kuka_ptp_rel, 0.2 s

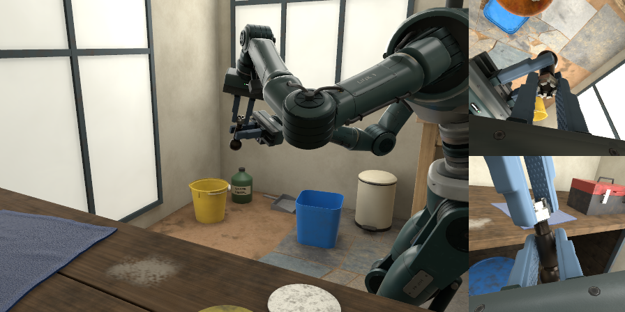R joints 25 -9 -46 85 -134 22 -54, 487 231 164, 49 87 -1, 81 -45 38, 20. L joints 55 54 -38 115 -106 96 160, 472 238 204, 31 -21 -93, 89 41 20, 21. Torso joints 431. Camera 11 1098 382, 47 -84 -28, -87 -49 -1

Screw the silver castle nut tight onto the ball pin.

R: GRIP(0.1)
L: PTP_REL {A1 0.44, A2 0.22, A3 -0.65, A4 0.22, A5 0.00, A6 -0.17, A7 -5.87}
L: GRIP(0.0)
